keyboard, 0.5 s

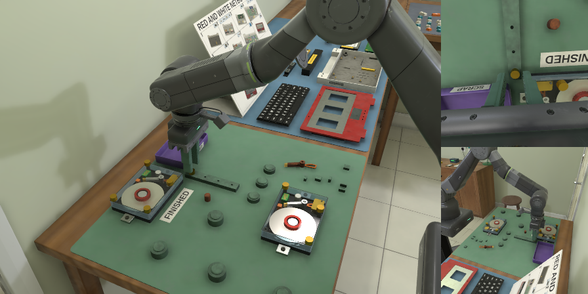R -79 575 722, 0 100 0, -39 0 -92, 25. Base. Camera 616, -1 59 81, 100 2 0

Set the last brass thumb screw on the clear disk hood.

> f14 e1
